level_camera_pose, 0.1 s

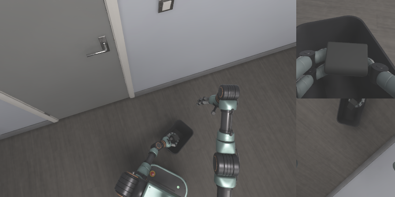R 358 988 293, 0 100 0, -90 0 44, 126, tips 0 -75 146, 12 74 147, -12 74 147. L 245 1609 205, 73 57 37, 45 1 -89, 40, tips 0 29 144, 12 -28 146, -12 -28 146. Camera 1943, 1 94 33, 100 -1 0
R589747323500600500410500544126t500500500i500500500m500500500 L561902301573557537545501411040t500500500i500500500m500500500

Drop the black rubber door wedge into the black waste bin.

L561910301573557538545501411025t500472490i500523492m500523492
